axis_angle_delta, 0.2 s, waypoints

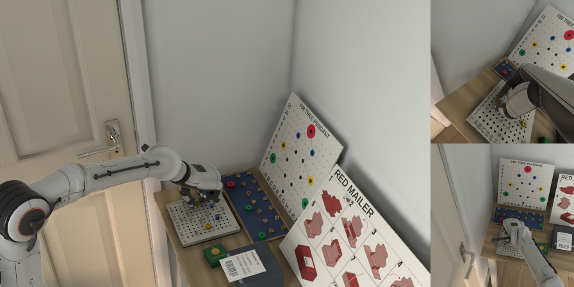R 656 -21 37, 4 12 -99, 95 -32 0, 4, tips 22 47 177, 23 82 179, 9 62 97, -14 59 86, -30 57 78. Base. Camera -246 -789 1169, 63 48 -61, 60 -80 -2

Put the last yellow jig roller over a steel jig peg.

position: -0.1 0.0 0.8; rotation: 0.11 -0.02 0.99 0.9; gripper: 0.7; thumb: 0.0 -0.1 0.0; index: 0.0 0.3 0.0; middle: 0.0 0.0 0.1; ring: 0.0 0.0 0.0; little: 0.0 0.0 0.1
base: -0.1 0.0 0.0
